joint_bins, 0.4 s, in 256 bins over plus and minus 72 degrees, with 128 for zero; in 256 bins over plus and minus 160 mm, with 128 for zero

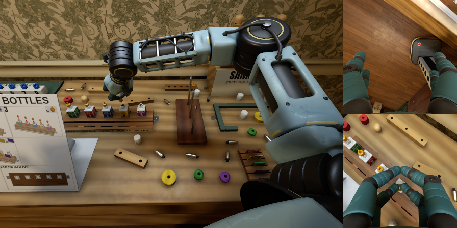R joints 107 33 -108 96 73 -59 149, 612 -94 144, 57 11 -82, 18 -98 0, 0, tips 19 -5 131, 19 8 131, -19 8 132, -19 -9 131. L joints 31 116 -13 119 -61 96 -69, 329 404 241, 0 0 -100, 0 -100 0, 112, tips 19 66 131, 19 -66 131, -19 -66 131, -19 66 131. Torso joints 679. Base. Head -30 48. Camera 122 -38 518, 58 -34 -74, -51 -86 0

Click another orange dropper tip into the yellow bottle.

127 128 127 128 127 129 129 0 128 128 128 128 128 128 128 128 128 128 128 128 128 128 128 128 128 128 128 255 128 128 128 128 128 128 128 128 128 128 128 128 128 128 128 128 128 128
